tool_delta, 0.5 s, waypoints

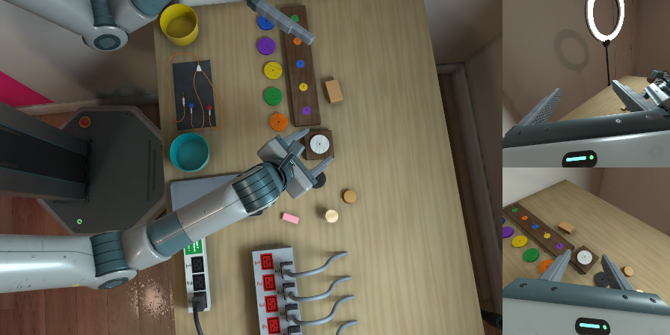R 151 855 167, 56 70 45, 62 1 -78, 76. L 142 627 385, 81 7 -58, -58 3 -81, 128. Camera 955, 0 99 14, 100 0 0

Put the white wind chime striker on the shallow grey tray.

R480500569500498499500 L500500500500500500500
